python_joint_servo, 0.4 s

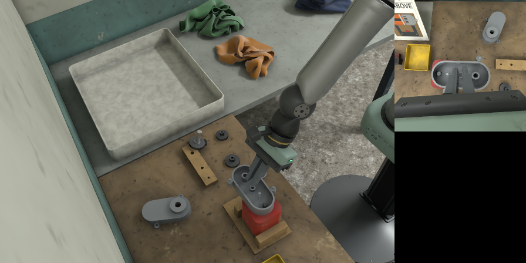R joints 20 17 14 125 22 9 144, 550 -40 192, 51 6 -86, 12 -99 0, 7. Torso joints 540. Camera 832 335 987, -23 -57 -79, -87 48 -9
arm.servo_j([0.352, 0.305, 0.245, 2.177, 0.390, 0.156, 2.509])
arm.gripper.move(0.007)
torso.move(0.540)

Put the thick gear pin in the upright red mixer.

arm.servo_j([0.355, 0.312, 0.250, 2.179, 0.393, 0.147, 2.504])
arm.gripper.move(0.000)
